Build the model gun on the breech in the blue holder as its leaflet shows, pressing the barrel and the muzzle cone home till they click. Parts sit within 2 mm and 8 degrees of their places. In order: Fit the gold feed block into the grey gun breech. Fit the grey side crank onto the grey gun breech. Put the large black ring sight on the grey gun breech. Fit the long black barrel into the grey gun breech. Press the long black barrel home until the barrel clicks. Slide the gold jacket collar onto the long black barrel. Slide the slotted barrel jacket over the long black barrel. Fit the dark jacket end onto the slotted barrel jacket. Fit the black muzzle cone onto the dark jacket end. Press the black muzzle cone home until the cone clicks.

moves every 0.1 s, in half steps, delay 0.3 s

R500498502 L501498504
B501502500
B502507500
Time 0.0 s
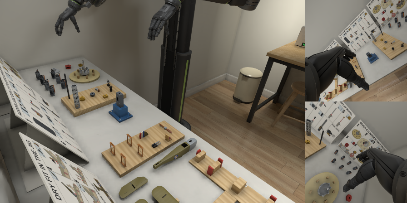C533 R398581526500600500427500432080t513490603i518589604m503590605r489590602l476588586e417551617 L509564472500600500573500568080t513510603i518411604m503410605r489410602l476412586e601527498

B504514500
B506521500
B508528500
B509534500
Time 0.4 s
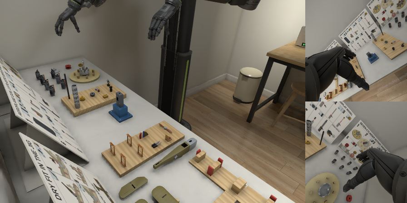C533 R399581525500600500427500432080t513490603i518589604m503590605r489590602l476588586e417551616 L510564471500600500573500568080t513510603i518411604m503410605r489410602l476412586e602527497

B511540500
L504500499 B513545500
B514549500
B515553501
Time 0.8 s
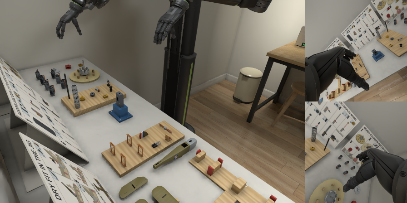C533 R405581512500600500427500432080t513490603i518589604m503590605r489590602l476588586e423551605 L516564459500600500573500568080t513510603i518411604m503410605r489410602l476412586e607526486

R502500502 B516557501
B517560500
B518562500
B518563500
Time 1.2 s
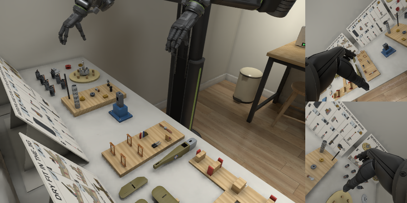C533 R416581492500600500427500432080t513490603i518589604m503590605r489590602l476588586e433551585 L527564438500600500573500568080t513510603i518411604m503410605r489410602l476412586e618527466

B518563500
B518563500
B517562500
B517560500
